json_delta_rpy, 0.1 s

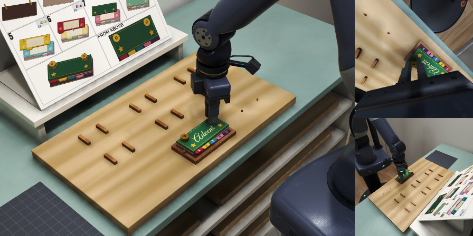R 411 117 67, 1 0 -100, -93 37 -1, 17. Camera -330 701 843, 64 -43 -64, -57 -82 -2

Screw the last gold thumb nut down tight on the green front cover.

{"arm": {"position": {"x": 0.4, "y": -1.1, "z": -0.1}, "rotation": {"roll": 0.3, "pitch": 0.2, "yaw": -11.2}, "grip": 0.12}}
